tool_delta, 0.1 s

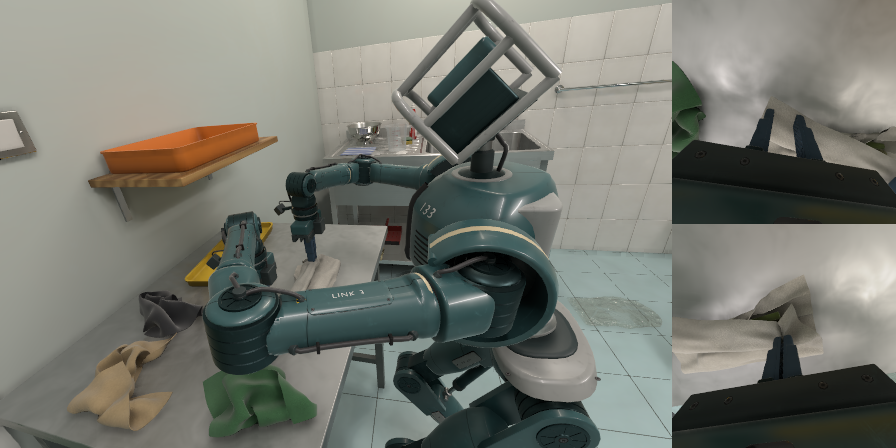R -112 442 750, 0 100 -1, 27 1 96, 2. L -218 467 580, 0 100 1, 27 -1 96, 28. Base. Camera 1330, -4 42 91, 99 10 0

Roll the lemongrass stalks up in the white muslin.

R500500500500500500501 L500500519500500500500 B500500500
